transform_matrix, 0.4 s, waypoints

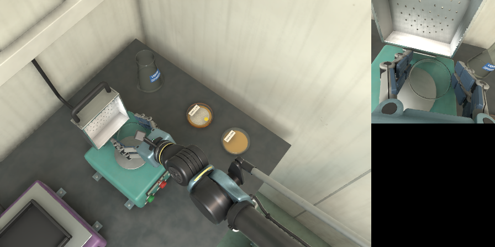R 862 -54 969, 86 0 -50, 0 -100 1, 86. Camera 480 141 1884, 27 -32 -91, -77 -64 -1
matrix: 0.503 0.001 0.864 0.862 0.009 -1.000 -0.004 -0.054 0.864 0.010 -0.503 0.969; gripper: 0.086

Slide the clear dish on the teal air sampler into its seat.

matrix: 0.501 0.002 0.866 0.839 0.009 -1.000 -0.003 -0.028 0.866 0.009 -0.501 0.970; gripper: 0.082
